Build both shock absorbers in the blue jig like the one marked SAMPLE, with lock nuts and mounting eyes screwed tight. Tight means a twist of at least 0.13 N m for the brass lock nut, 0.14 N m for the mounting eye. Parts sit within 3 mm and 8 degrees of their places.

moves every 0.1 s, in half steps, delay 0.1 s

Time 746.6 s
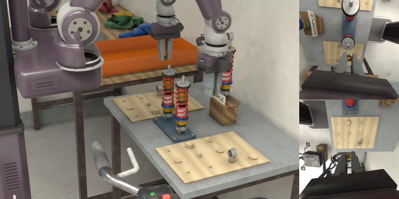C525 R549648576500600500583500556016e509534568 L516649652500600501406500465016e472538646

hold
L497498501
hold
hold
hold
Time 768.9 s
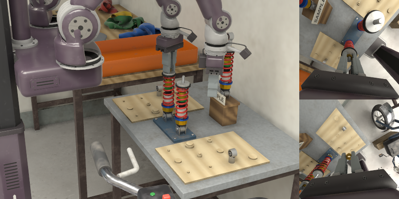C525 R550648576500600500487500401016e510534568 L518659649500600500433500426016e477545645

hold
L497500501500500500500
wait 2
L497500501500548500500
L497500501500594500500
L497500501500612500500
L497500501500614500500
L497500501500614500500
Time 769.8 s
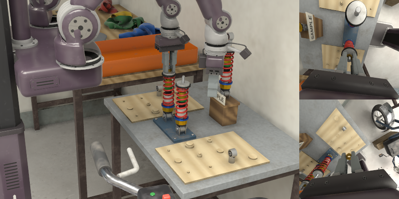C525 R550648576500600500487500401016e510534568 L518659649500600500400500493016e477545645

L497500501500612500500
L497500501503614499500
L496500500503614499500
L496500500500614500500
L496500500500614500500
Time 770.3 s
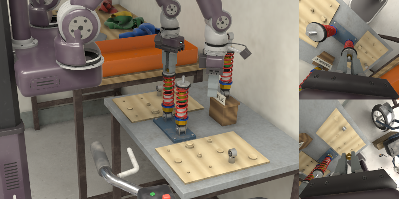C525 R550648576500600500487500401016e510534568 L519659649500600500436500577016e477545645

L496500500500614500500
L496500500502614501500
L496500500502614501500
L496500500502612501500
L496500500502614501500
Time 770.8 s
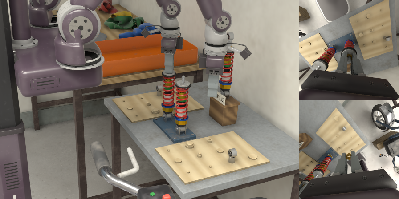C525 R550648576500600500487500401016e510534568 L519659649500600500545500590016e477545645

L496500500500614500500
L495500502500614500500
L497500503503614499500
L497500503503616499500
L497500501501614498500
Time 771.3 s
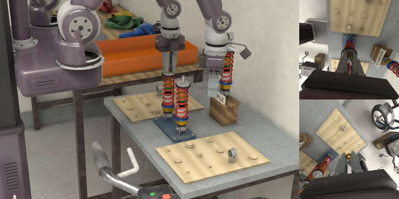C525 R550648576500600500487500401016e510534568 L518659649500600500599500516016e477545645

L497500501500614500500
L497500501500614500500
L497500501501616498500
L497500501501610498500
L497500501500584500500
